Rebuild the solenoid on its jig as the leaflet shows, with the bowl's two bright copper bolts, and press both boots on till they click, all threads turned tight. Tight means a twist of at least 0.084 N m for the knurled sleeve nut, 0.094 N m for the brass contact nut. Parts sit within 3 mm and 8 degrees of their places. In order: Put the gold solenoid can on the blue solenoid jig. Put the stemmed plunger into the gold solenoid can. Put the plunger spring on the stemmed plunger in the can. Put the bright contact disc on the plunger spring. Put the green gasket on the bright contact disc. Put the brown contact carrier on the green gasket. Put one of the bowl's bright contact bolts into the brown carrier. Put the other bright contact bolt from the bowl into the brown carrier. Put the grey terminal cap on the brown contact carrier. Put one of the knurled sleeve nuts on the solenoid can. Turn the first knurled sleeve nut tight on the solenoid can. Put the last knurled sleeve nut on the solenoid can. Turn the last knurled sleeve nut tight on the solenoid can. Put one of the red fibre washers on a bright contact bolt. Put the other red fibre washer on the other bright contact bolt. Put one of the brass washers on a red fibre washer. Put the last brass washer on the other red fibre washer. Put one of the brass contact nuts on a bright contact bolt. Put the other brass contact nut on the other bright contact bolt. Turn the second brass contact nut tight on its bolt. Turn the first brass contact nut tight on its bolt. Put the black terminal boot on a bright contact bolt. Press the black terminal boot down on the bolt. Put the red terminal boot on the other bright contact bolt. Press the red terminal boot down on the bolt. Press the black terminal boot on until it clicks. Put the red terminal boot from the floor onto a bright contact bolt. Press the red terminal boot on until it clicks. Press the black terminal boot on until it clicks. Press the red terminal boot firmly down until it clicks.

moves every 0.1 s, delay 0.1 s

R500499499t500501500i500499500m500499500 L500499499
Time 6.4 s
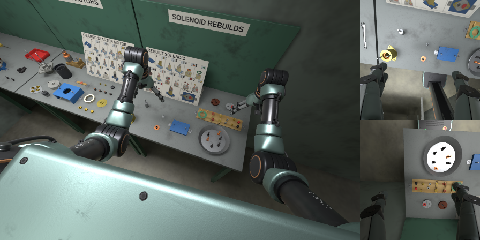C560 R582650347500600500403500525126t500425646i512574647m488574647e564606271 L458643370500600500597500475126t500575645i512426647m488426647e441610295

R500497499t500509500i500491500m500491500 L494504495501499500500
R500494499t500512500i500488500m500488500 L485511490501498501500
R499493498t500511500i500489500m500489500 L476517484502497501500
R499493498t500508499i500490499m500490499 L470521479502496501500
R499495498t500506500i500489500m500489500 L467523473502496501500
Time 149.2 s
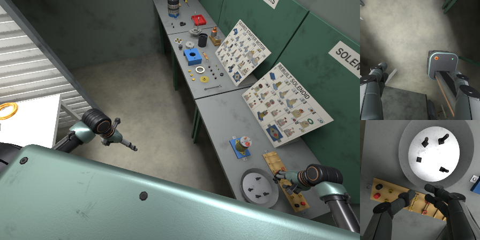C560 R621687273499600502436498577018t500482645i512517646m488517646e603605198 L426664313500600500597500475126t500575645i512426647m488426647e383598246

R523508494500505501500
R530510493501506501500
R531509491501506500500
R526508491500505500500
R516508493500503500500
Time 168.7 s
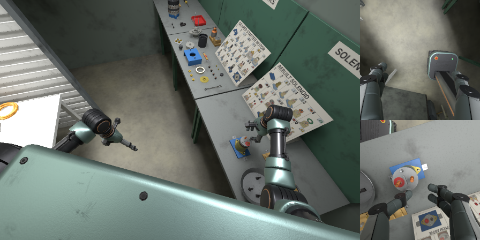C559 R595674333503599512518488598031t500476645i512524647m488524647e572617250 L427664313500600500597500475126t500575645i512426647m488426647e384598247

R509506493501556500500
R508506492501558500500t500495502
R506506490501558500500t500495502
R504506489501556499500
R502506489500557499500
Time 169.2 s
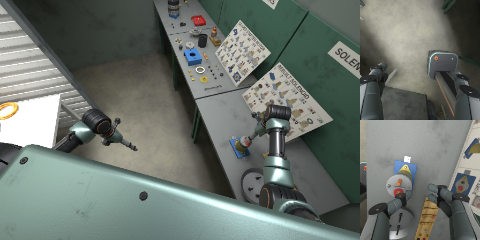C559 R599674329511599504594488533030t500476645i512524647m488524647e571617250 L426664313500600500597500475126t500575645i512426647m488426647e383598247

R500506489500557500500
R498506489500558500500t500494502
R497506489500558499500
R495506491499556499500
R493506492499555499500t500493503
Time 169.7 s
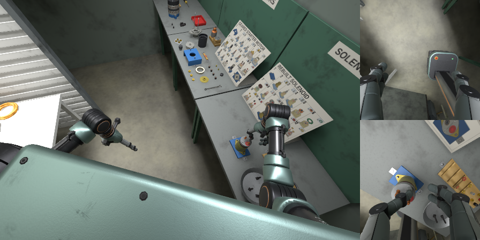C559 R598674323509599492575488434030t500477645i512524647m488524647e572617252 L426664313500600500597500475126t500575645i512426647m488426647e383598247

R495502494499538499500t500492503
R499497496499516500500
R500497498t500492502
R500498499
Rt500497500
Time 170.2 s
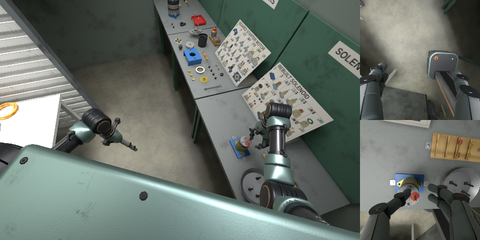C560 R596673321504599488539487409036t500471648i512524647m488524647e571616251 L426664313500600500597500475126t500575645i512426647m488426647e383598246

Rt500503499
R500499499500499500500t500506498
R503499501500481500500
R507499503500459499500
R507499505501448499500
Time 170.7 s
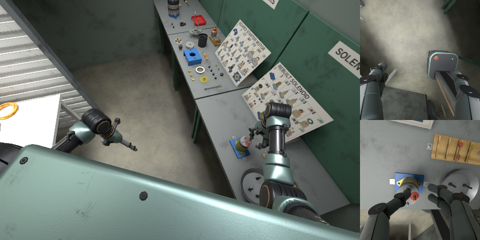C560 R597673322507599489557487419033t500474646i512524647m488524647e571617251 L426664313500600500597500475126t500575645i512426647m488426647e383597246

R506499507501445500500
R505499508500444500500
R503499509500444500500
R500499510500443500500
R498499509500445499500
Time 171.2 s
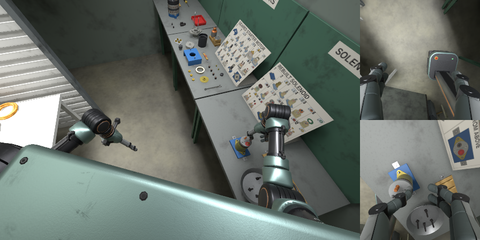C560 R599673327513599501599487508032t500475646i512524647m488524647e571617249 L426664313500600500597500475126t500575645i512426647m488426647e383598246

R496499508500445500500
R494500507500444500500
R493500506500443500500
R491499503500445500500
R491499502500444500500
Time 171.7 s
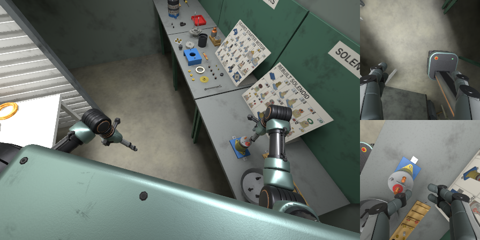C560 R596673332506599511542487590032t500475646i512524647m488524647e571618248 L426664313500600500597500475126t500575645i512426647m488426647e383598246

R490499500500444500500
R490499498500445500500
R491499495500445500500
R492500493500445500500
R493500492500444500500
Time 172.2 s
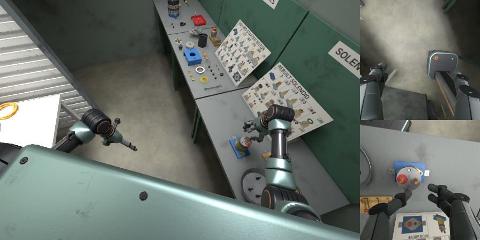C560 R590673331493599510443487581032t500475646i512524647m488524647e573617248 L426664313500600500597500475126t500575645i512426647m488426647e383598246

R494499490500444500500
R496499489500444500500
R499499489500445500500
R501499489500445500500
R503499489500444500500
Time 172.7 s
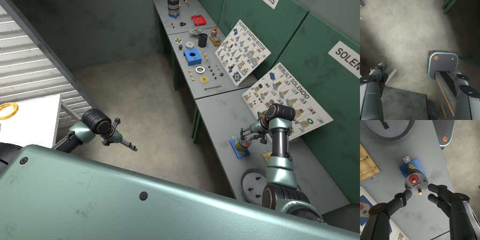C560 R588673326487599499401487490032t500475646i512524647m488524647e573617250 L426664313500600500597500475126t500575645i512426647m488426647e383598246

R502503492500461500500
R501508497
R499508502500514500500
R497506505500539500500
R497505508500552501500
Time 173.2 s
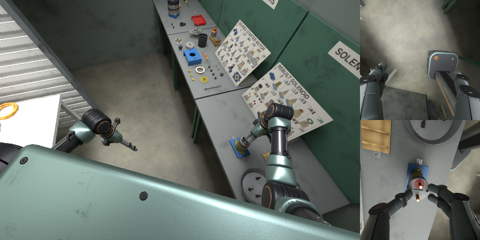C559 R589674325489599496408488463030t500477645i512524647m488524647e573617251 L426664313500600500597500475126t500575645i512426647m488426647e383598247

R498505509500557502500
R501505509500556502500
R503505509500556502500t500497502
R505505508500558502500
R507505507501558501500
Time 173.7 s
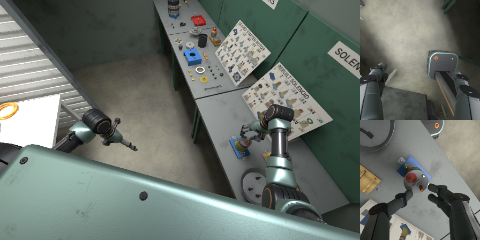C559 R590674330491599508421488561030t500477645i512524647m488524647e573617250 L426664313500600500597500475126t500575645i512426647m488426647e383598247

R508505505501557501500t500497502
R510505503501557501500
R511506501501557501500t500497501
R511506498501556501500t500496501
R510506496502557501500
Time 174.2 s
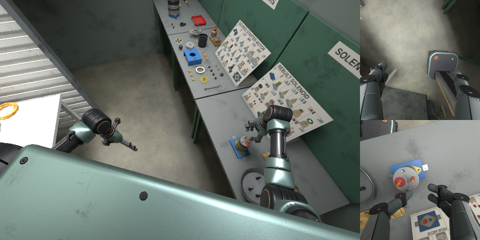C559 R594674333501599512504488599031t500476646i512524647m488524647e572617249 L427664313500600500597500475126t500575645i512426647m488426647e384598247

R509506494501557500500
R508506492501556500500
R507506490501556500500
R505506489501556500500
R503506488500558499500
